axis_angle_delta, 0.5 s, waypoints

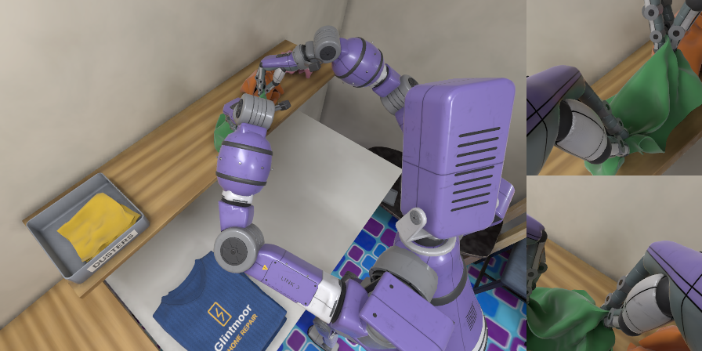R 633 -117 1268, 16 36 -92, 91 31 28, 0, tips 14 43 124, 22 51 126, 3 49 126, -13 46 122. L 604 0 1229, 9 -15 -98, -96 27 -13, 0, tips 16 -38 125, 22 -52 126, 7 -51 125, -13 -47 122. Base. Camera 188 394 1826, 36 -42 -83, -75 -66 0

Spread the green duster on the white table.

right position: -5.2 0.5 -0.2; rotation: -0.80 0.37 -0.48 2.5; gripper: 0.1; thumb: 0.8 4.2 -2.7; index: -0.5 -2.9 -1.5; middle: 0.3 -1.6 -0.9
left position: -3.0 3.1 2.9; rotation: -0.92 -0.39 0.08 3.5; thumb: 0.6 -4.7 -2.8; index: -0.5 3.0 -1.6; middle: -0.2 1.3 -0.8; ring: 0.0 0.0 0.0
base: 0.0 0.0 0.0
